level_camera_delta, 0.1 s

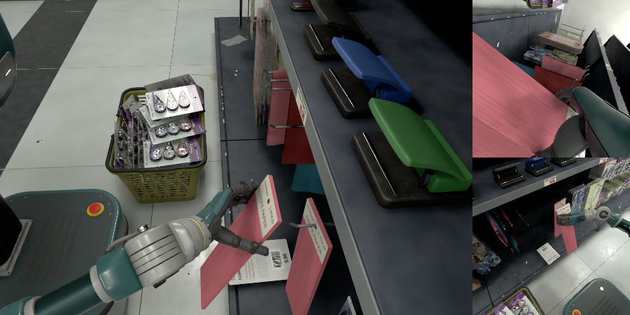R 49 558 388, 92 39 9, -10 1 99, 96, tips 19 -9 123, 21 109 121, 4 102 124, -13 105 121, -30 103 103. Camera 963, 1 70 71, 100 -1 0

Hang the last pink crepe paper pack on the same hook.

R511501467500500500488t498505501i500496501m500496500r501496501l499501499
